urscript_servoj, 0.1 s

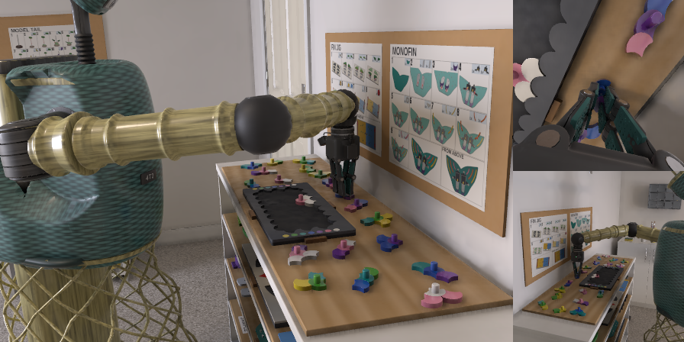R joints 96 -6 86 87 -84 -86 134, 594 353 43, -1 0 -100, 66 75 -1, 12. Torso joints 531. Base. Camera 1007 -1021 479, -43 87 -26, 90 43 -5
servoj([1.6731, -0.1130, 1.4974, 1.5107, -1.4580, -1.4950, 2.3308])
rq_move(228)
set_torso([0.531])
set_base([0.000, 0.000, 0.0000])

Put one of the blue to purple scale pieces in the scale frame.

servoj([1.6875, -0.1132, 1.5080, 1.5101, -1.4445, -1.5048, 2.3306])
rq_move(255)
